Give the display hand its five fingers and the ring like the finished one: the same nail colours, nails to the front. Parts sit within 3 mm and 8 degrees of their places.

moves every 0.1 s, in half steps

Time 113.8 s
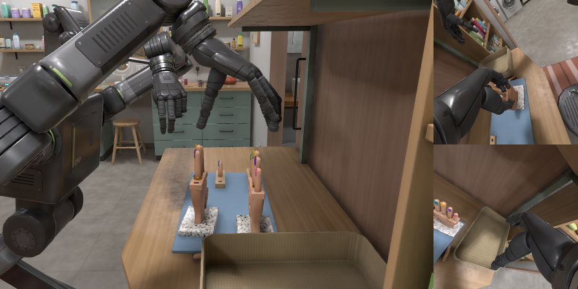C518 R508534385501600499600499495096t515488623i521606624m504606625r487607622l472604602e432534340 L467554457499600500466499594026t515473624i524433625m506433625r490460566l479461560e463519550

hold
Lt500503501i499495502m500503498
Lt500514502i498483503m499515488
Lt500528501i495471501m499524468
Lt500533498i495469497m500518461
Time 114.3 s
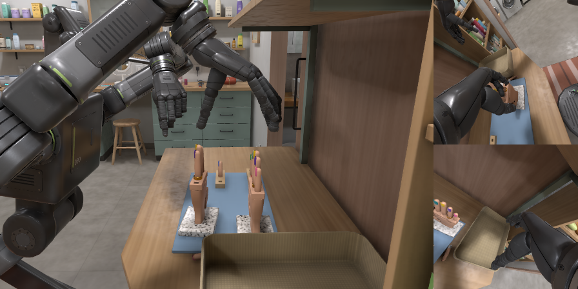C518 R508534385501600499600499495096t515488623i521606624m504606625r487607622l472604602e432534340 L467554457499600500466499594045t515492627i521410628m505453604r490460566l479461560e463519550

Lt500526496i494478495m501508467
Li496489497m501502482
Lm501502492
Lt501502500i499499500m500500494
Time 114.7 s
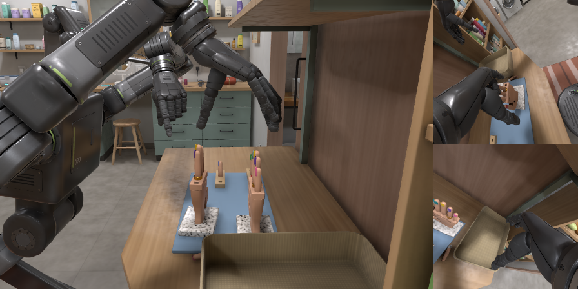C518 R508534385501600499600499495096t515488623i521606624m504606625r487607622l472604602e432534340 L467554457499600500466499594071t515512623i516394624m506458578r490460566l479461560e463519550

hold
hold
L502506490501500497500t500493502i500502501
L504514485502502495500t500489501i500507501
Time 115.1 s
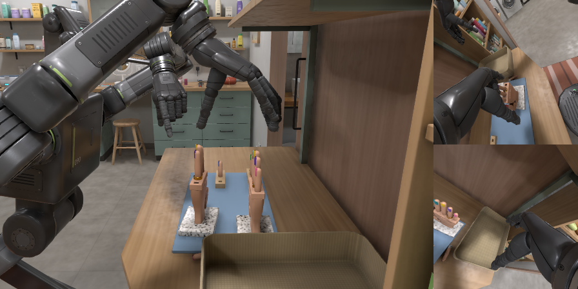C518 R508534385501600499600499495096t515488623i521606624m504606625r487607622l472604602e432534340 L467555456501600501466500594068t515509624i516396624m506456574r490460566l479461560e463519550

L506522477504502489500t500489501i500511501
L508528471505502487500t499489500i499512501
L511534463504504485500t499489500i499513500
L513540458505506482500t500488500i500513500
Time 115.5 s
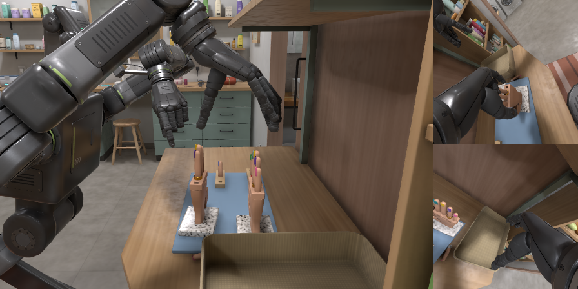C518 R508534385501600499600499495096t515488623i521606624m504606625r487607622l472604602e432534340 L470561450510599504468500595046t515495625i515412625m506456574r490460566l479461560e465518544

L515548453506506479500t500488500i500512500
L513552449506506477500t500489500i500512500
L512554447506506477500t500490500i500512500e505504487
L510554448508506476500t500491500i500512500
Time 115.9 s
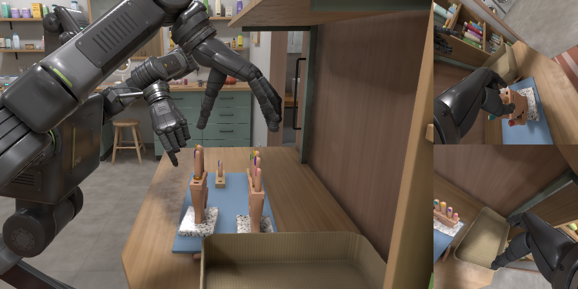C518 R508535385501600499600499495096t515488623i521606624m504606625r487607622l472604602e432534340 L473571441526596508472500596025t515481625i515426625m506456574r490460566l479461560e468518533

L510556448508504476500t500491500i500507500
L507560450508504476500t500492500i500505500
L506562453508506476500t500496500i500504500
L502564454508506476500t500499500i500502500
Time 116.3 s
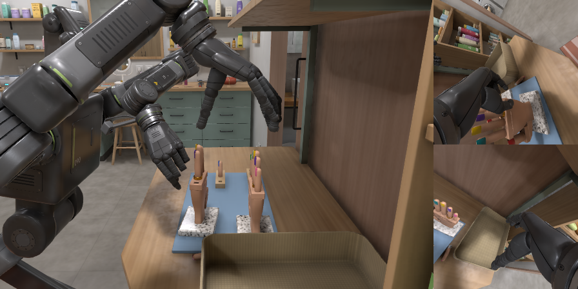C518 R508534385501600499600499495096t515488623i521606624m504606625r487607622l472604602e432534340 L475583431542590513476498597014t515474625i515433626m506457574r490460566l479461560e470520518

L502564454508506476500t501495499i501507499m500500499r500500499l500500499
L503562456509504478500t500498500i499501500m501500500r500500501l501500500
L508560456509504478500t500495499i500504499m500500499r499500500l500500499e515540475
L514560455508506476500t500501500i499498500m500500501r500500501l500500501e519562480
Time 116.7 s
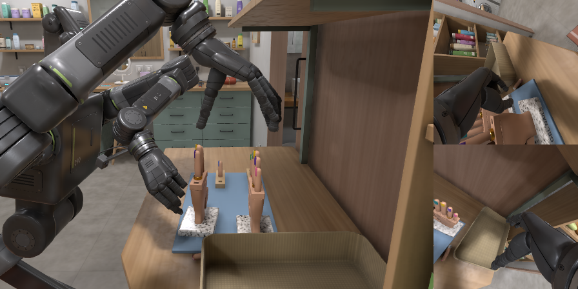C518 R508534385501600499600499495096t515488623i521606624m504606625r487607622l472604602e432534340 L477595423556581517478495598009t515470624i515437625m506457574r490460566l479461559e472526504

L521554456508506476500e523576489
L527548456509504478500e521580492
L530544456510504480500e517582494
L533538457508504480500e513576500
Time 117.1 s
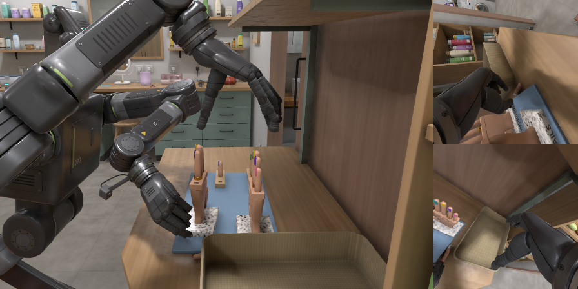C518 R508535385501600499600499495096t515488623i521606624m504606625r487607622l472604602e432534340 L483604415568571520481492598011t515472624i515435625m506457575r490460566l479461560e474543494

L530532465507504483500e511562513
L525528474505502487500e509550518
L517524480504502489500e509538522
L511522486e510530526
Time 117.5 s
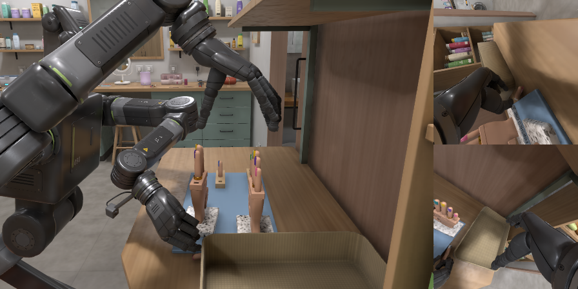C518 R508534385501600499600499495096t515488623i521606624m504606625r487607622l472604602e432533340 L488609410574564521481490598011t515472624i515436625m506457575r490460566l479461560e474555490

L506516490503500496500e512522534
L505512496e512518534
L503510496e513510536
Li500498501
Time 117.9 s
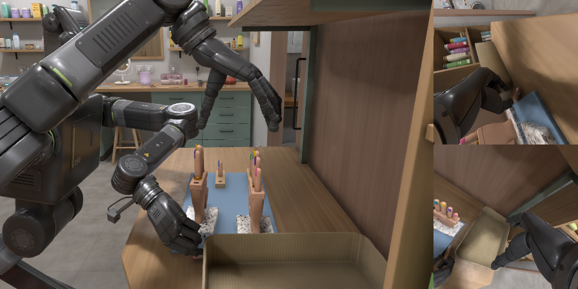C518 R508535385501600499600499495096t515488623i521606624m504606625r487607622l472604602e432533340 L489611410575563521481489598011t515472624i515436625m506457575r490460566l479461560e474560490

hold
hold
Li499498500
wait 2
L500504496
hold
Li500500501
Li500501500
hold
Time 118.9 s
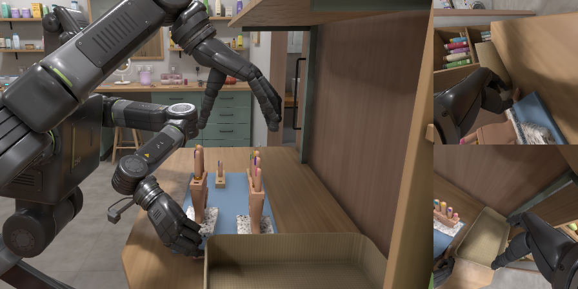C518 R508534385501600499600499495096t515488623i521606624m504606625r487607622l472604602e432533340 L489611410575563521481489598011t515472624i515435625m506457575r490460566l479461560e474560490

hold
L497504495
L496508495498500501500e513512536
L496512495e512522539
L498514496e512524539
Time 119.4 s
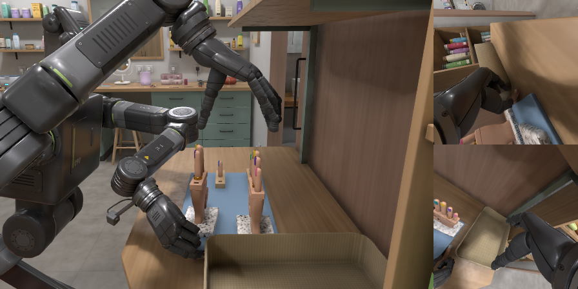C518 R508534385501600499600499495096t515488623i521606624m504606625r487607622l472604602e432534340 L488612409574564521481490598011t515472624i515435625m506457575r490460566l479461560e474563490

L501512497e509522538
L501514497e509524538
L501512497e509522538
L498514496e511524537
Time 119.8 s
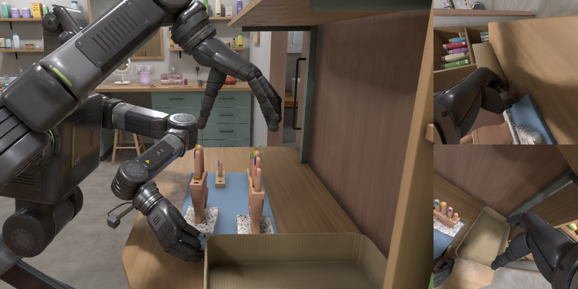C518 R508534385501600499600499495096t515488623i521606624m504606625r487607622l472604602e432533340 L489615410574564521481490598011t515472624i515435625m506457575r490460566l479461560e473568491

L500512496e509522536
L499514494e509524536
L500512496e507522537
L498514496e509524536
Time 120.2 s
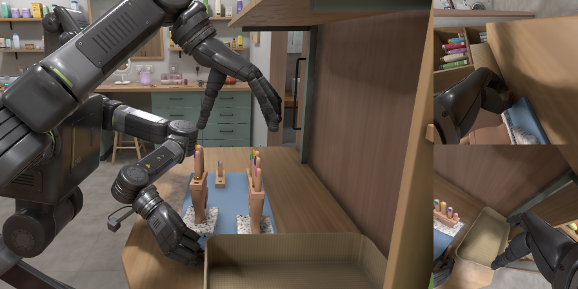C518 R508534385501600499600499495096t515488623i521606624m504606625r487607622l472604602e432533340 L488617409574564521481490598011t515472624i515435625m506457575r490460566l479461560e472574492

L500508496e509516536
hold
R498502496 L498502496
L499502498
